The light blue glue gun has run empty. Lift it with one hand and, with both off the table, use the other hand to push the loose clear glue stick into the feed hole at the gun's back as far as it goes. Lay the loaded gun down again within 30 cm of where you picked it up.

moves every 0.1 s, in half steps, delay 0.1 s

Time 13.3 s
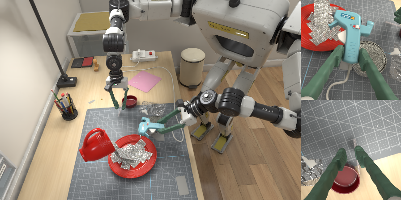C545 R450699438498598480401501513018e455607525 L501689396420560500499498600032e632658372

R491512502504500502500
hold
hold
hold
R499510498
R500520497
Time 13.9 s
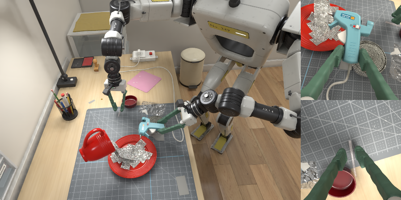C545 R448701438498598483401500513018e456608521 L501689396420560500499498600032e632658372

R502526499
R500524500
R500520500
R500514500
R500512500
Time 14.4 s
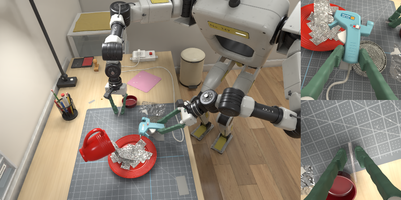C545 R449706438498598483401500513018e456610520 L501689396420560500499498600032e632658372

hold
R500512500500500500491
R500512500500500500491
R500512500500500500491
hold
R498512501500500500487
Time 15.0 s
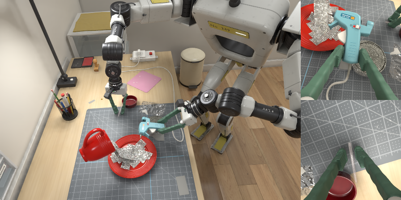C545 R449707438498598483401500513013e456611520 L501688396420560500499498600032e632658372

hold
hold
hold
hold
hold
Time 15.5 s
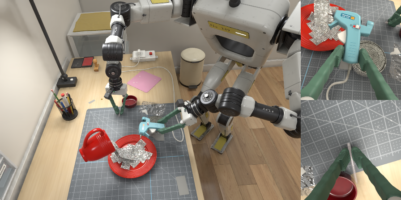C545 R449707438498598483401500513004e456611520 L501688396420560500499498600032e632658372

R494506502
R490500503
R477496503500492500500
R470492504500482500500
R465492505500478500500
R465498505500478500500
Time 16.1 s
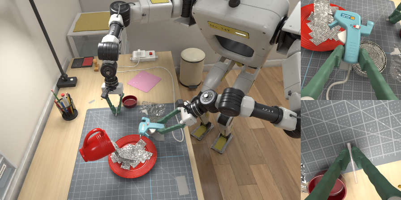C545 R444706438499598483400500505004e456610521 L501689396420560500499498600032e632658372

R474506503500486500500
R484508502500494500510
R494504502
hold
hold
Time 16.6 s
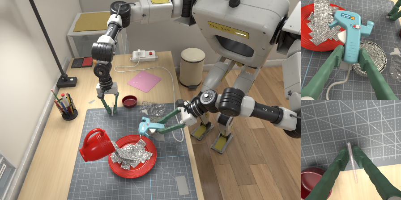C545 R439707439501598483400501495015e457610520 L501688396420560500499498600032e632658372

R498502501498500501500
R498500514487500500500
R497498528473500498500
R497498541466500499500
R498498545463500499500 L500498503
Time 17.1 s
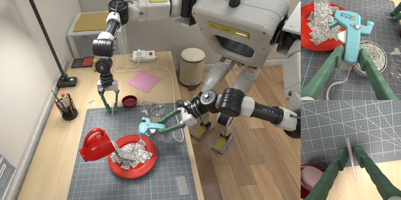C545 R438706444501594467400499495016e451613539 L501689396420560500499498600032e632658372

R500500541463500496500 L500500500
R501504533466500496500
R501506517476500499500
R501508507
R500510503
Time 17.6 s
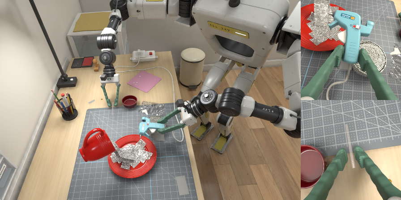C545 R438706450502583445400499496016e450620563 L501688396420560500499498600032e632658372

hold
R499510506502500499484
hold
hold
hold
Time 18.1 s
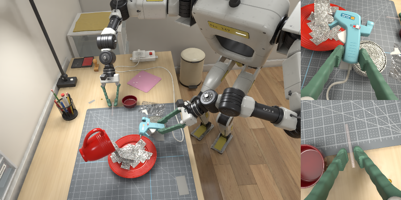C545 R438706451502583445400500496008e450620564 L501689396420560500499498600032e632658372

R498508501503500500500
hold
hold
hold
R498496501
R500482503
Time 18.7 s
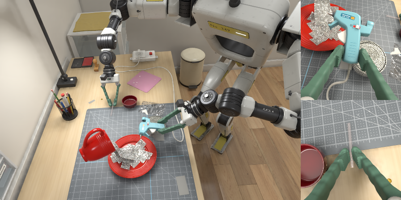C545 R438706451502584445400500496005e450620563 L501689396420560500499498600032e632658372

R500462500
R502454499
R502470499e500478500
Re499486496
hold
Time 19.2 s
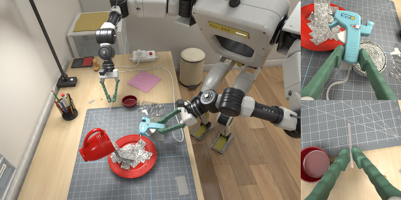C545 R438699451502584446400500496005e450616564 L501689396420560500499498600032e632658372

hold
R506492498
R512480493500502500500
R524466488500504500500
R537456483500504500500
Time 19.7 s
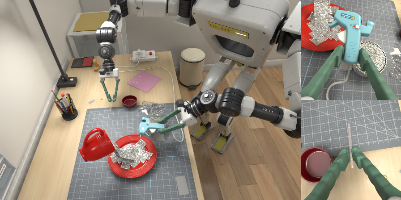C545 R439697450502584446400500496005e450615564 L501689396420560500499498600032e632658372

R555454476500506500500
R572460471500508500500
R579474468500508500500
R582484468502508499500
R585490468502508499500e500484449
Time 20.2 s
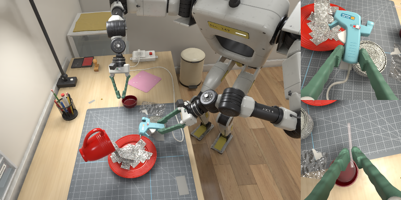C545 R455686443498584445400500503005e450611559 L501689396420560500499498600032e632658372

R585492468500506500500e502482445
R586492467500506500500
R583494467500508500500
R571492464500508500500
R554494462
